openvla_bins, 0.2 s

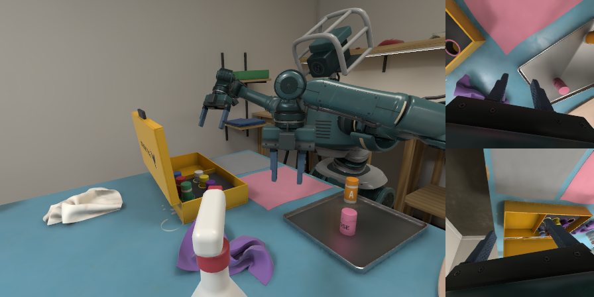R -47 -95 924, -27 96 -11, 76 14 -63, 100. L 150 67 543, 3 96 26, 94 6 -35, 46. Base. Camera 338, -6 -96 -29

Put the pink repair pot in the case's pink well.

128 128 128 128 128 128 232 155 131 111 127 102 119 106 128 128 128
